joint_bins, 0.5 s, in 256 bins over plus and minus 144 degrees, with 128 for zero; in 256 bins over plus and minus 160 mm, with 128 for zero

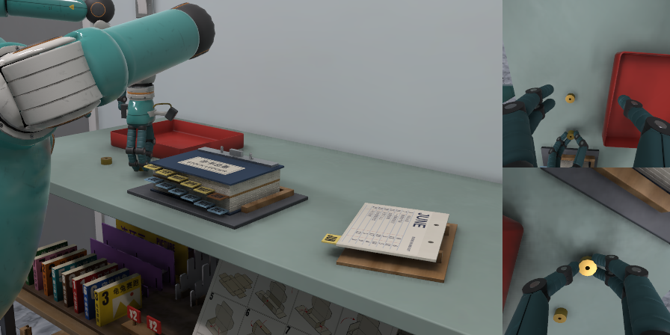R joints 124 19 -96 70 -72 74 44, 493 107 26, 0 -1 -100, -87 -50 1, 16, tips 0 -17 145, 12 16 146, -12 16 147. L joints 121 79 -93 95 -73 85 41, 528 299 123, -1 1 -100, 100 2 -1, 94, tips 0 56 146, 12 -55 147, -12 -55 147. Torso joints 415. Base. Camera -365 -964 406, 72 63 -28, 66 -75 1

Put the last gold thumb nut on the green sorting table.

127 127 128 128 128 127 128 4 128 124 129 128 130 129 128 131 129 128 128 128 128 128 128 128 192 128 128 128 128 128 128 128 128 128 128 128 128 128
